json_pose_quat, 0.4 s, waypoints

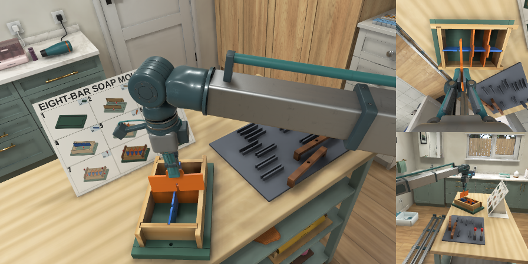R 669 -621 194, -1 0 -100, -54 -84 0, 3. Base. Camera 810 -191 657, -35 -70 -63, -85 52 -10
{"arm": {"position": [0.669, -0.621, 0.194], "rotation": [0.002, 0.959, -0.282, -0.003], "gripper": 0.003}, "base": [0.000, 0.000, 0.000]}

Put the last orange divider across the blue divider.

{"arm": {"position": [0.695, -0.623, 0.166], "rotation": [-0.002, 0.952, -0.306, 0.000], "gripper": 0.000}}
